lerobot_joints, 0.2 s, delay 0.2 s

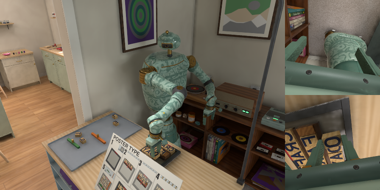R joints 91 -5 100 86 66 95 66, 441 -516 916, -1 0 -100, 6 -100 0, 39. L joints 25 43 -54 116 75 -110 92, 331 207 762, 0 0 -100, 0 -100 0, 110. Torso joints 339. Base. Camera 1102 -1137 1711, -70 57 -42, 65 76 -4
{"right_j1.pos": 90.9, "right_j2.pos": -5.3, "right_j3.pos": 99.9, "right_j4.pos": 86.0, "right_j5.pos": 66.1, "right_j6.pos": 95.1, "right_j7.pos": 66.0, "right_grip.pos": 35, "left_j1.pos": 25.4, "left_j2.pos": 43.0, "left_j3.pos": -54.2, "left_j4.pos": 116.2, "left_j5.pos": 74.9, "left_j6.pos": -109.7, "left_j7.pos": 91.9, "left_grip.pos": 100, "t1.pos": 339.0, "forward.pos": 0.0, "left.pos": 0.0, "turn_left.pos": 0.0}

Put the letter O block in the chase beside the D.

{"right_j1.pos": 88.5, "right_j2.pos": -5.6, "right_j3.pos": 100.7, "right_j4.pos": 86.0, "right_j5.pos": 69.2, "right_j6.pos": 93.6, "right_j7.pos": 66.3, "right_grip.pos": 27, "left_j1.pos": 25.4, "left_j2.pos": 43.0, "left_j3.pos": -54.2, "left_j4.pos": 116.2, "left_j5.pos": 74.9, "left_j6.pos": -109.7, "left_j7.pos": 91.9, "left_grip.pos": 100, "t1.pos": 339.0, "forward.pos": -0.2, "left.pos": -0.2, "turn_left.pos": 0.0}
